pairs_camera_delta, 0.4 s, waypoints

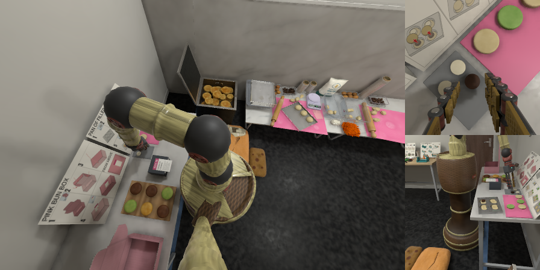R -419 81 1023, -21 18 96, 78 -56 27, 42. Base. Camera 1025, 0 -44 -90

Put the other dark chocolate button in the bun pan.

position x=-9 y=-1 z=+19 rotation rx=-8.9 ry=+6.6 rz=-3.5 | base forward=+0 left=+0 turn_left=+0.0
